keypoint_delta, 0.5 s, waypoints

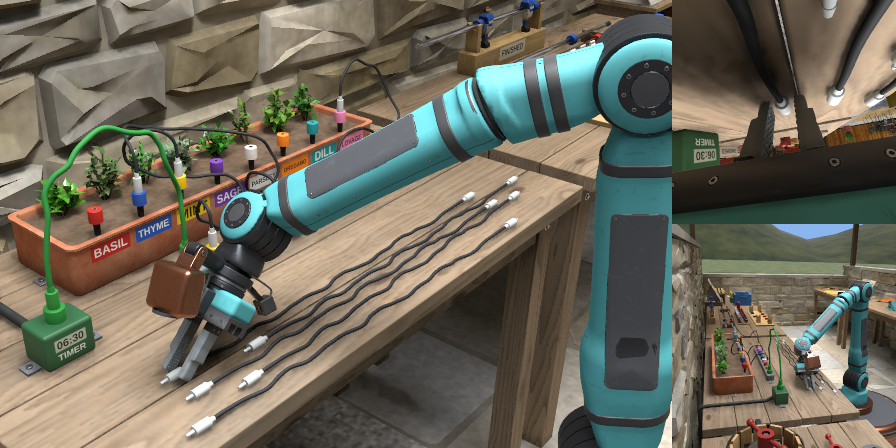R -211 711 939, -46 71 -54, 76 0 -65, 22. Camera 1527, 0 46 89, 100 -1 0

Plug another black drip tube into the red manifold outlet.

R500500500517500486484500514
